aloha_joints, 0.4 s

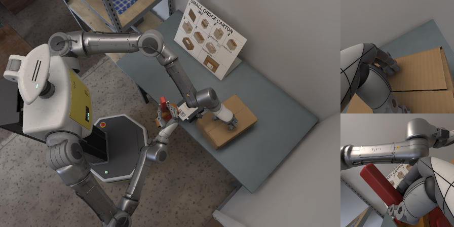R joints 16 51 -50 125 7 2 116, 476 -39 267, -17 98 -7, 97 18 17, 16, tips 15 30 134, 17 64 136, 6 62 134, -11 59 130. L joints 96 13 -119 67 71 -19 63, 759 -136 131, 2 -3 -100, -79 62 -3, 73, tips 11 -6 134, 25 -95 136, 6 -96 136, -11 -96 131. Torso joints 761. Base. Camera 521 -455 1374, -2 32 -95, 99 -16 -7
[1.667, 0.225, -2.071, 1.167, 1.239, -0.340, 1.094, 0.71, 0.011, -0.006, 0.134, 0.025, -0.095, 0.136, 0.006, -0.096, 0.136, -0.011, -0.096, 0.131, 0.278, 0.890, -0.868, 2.190, 0.116, 0.040, 2.030, 0.16, 0.015, 0.030, 0.134, 0.017, 0.064, 0.136, 0.006, 0.062, 0.134, -0.011, 0.059, 0.130, 0.761, 0.000, 0.000, 0.000]

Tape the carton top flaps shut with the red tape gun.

[1.651, 0.221, -2.071, 1.157, 1.223, -0.332, 1.102, 0.71, 0.011, -0.007, 0.134, 0.025, -0.095, 0.136, 0.007, -0.098, 0.136, -0.011, -0.096, 0.131, 0.203, 1.032, -0.713, 2.135, 0.206, 0.168, 2.054, 0.01, 0.016, 0.064, 0.121, 0.022, 0.040, 0.125, 0.006, 0.054, 0.131, -0.012, 0.059, 0.130, 0.761, 0.000, 0.000, 0.000]
